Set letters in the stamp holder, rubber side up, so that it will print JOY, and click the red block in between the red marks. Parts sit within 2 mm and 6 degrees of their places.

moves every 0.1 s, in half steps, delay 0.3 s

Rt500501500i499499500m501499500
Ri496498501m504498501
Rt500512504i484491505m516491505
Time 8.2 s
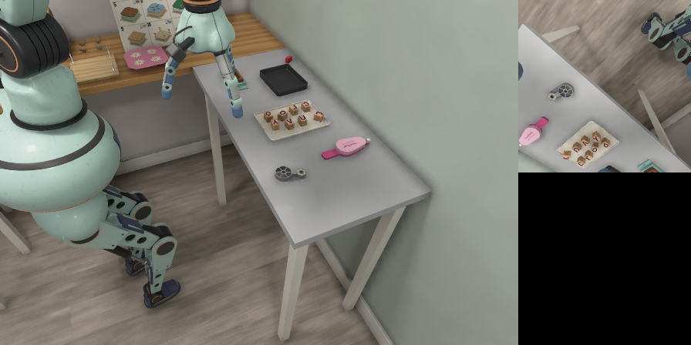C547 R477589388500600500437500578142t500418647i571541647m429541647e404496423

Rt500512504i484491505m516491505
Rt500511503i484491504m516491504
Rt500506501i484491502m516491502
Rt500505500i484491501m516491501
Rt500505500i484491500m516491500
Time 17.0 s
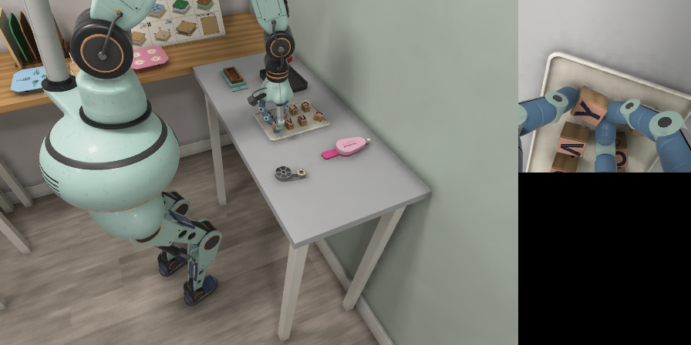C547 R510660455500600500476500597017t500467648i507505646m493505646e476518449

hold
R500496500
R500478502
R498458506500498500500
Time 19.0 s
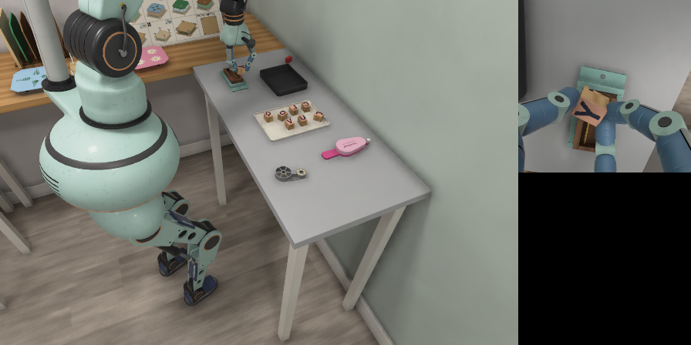C547 R475646514500600499403500477016t500468648i506505645m494505645e449513473

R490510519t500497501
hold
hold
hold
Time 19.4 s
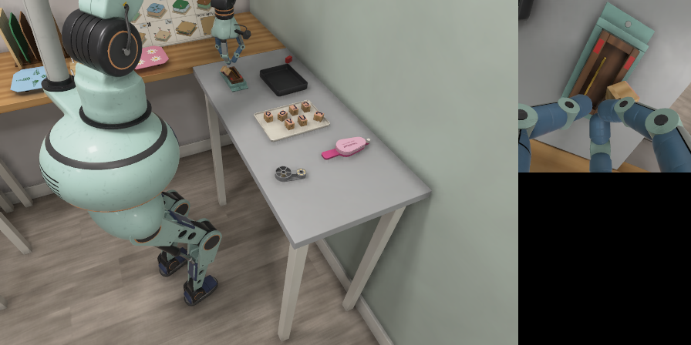C547 R469648524500600499408500460006t500480645i506498644m494498644e448516479

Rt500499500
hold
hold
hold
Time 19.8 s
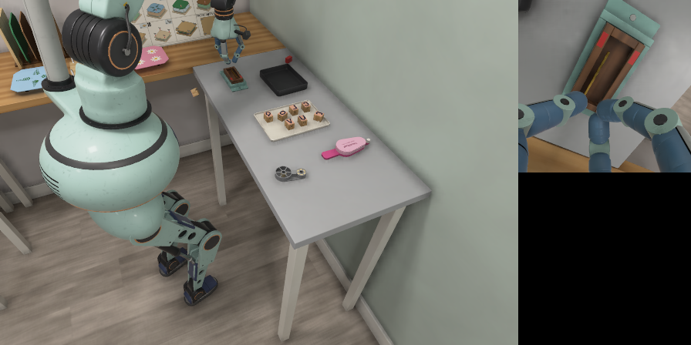C547 R469648524500600500408500460010t500474647i506498643m494498643e448516479

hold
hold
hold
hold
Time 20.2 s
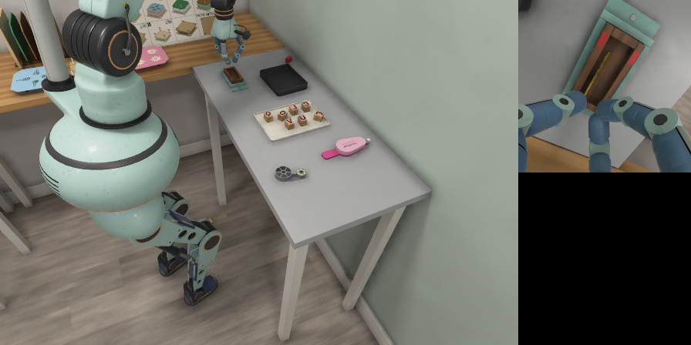C547 R469648524500600500408500460010t500474647i506498643m494498643e448516479

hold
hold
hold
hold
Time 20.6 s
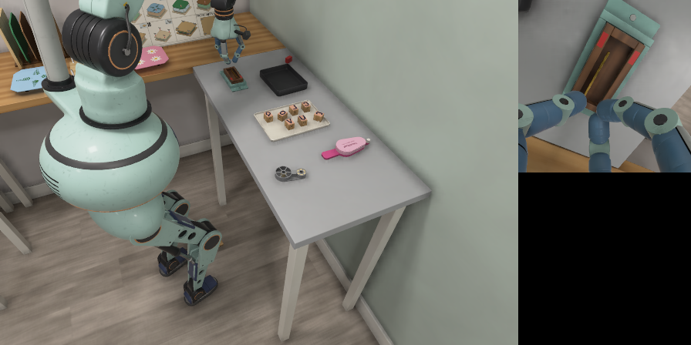C547 R469648524500600500408500460010t500474647i506498643m494498643e448516479

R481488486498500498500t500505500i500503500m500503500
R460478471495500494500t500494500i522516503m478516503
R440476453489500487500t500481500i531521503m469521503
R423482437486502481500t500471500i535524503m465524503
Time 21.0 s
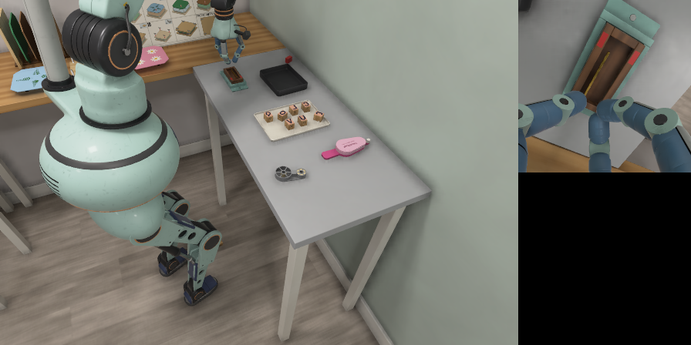C547 R469648524500600500408500460010t500474647i506498644m494498644e447514478

R412490428484500477500t500464499i538525500m462525500
R408494424480500476500t500463499i537524499m463524499
R414498429482500478500t500472500i529517499m471517499
R425500435485500483500t500485500
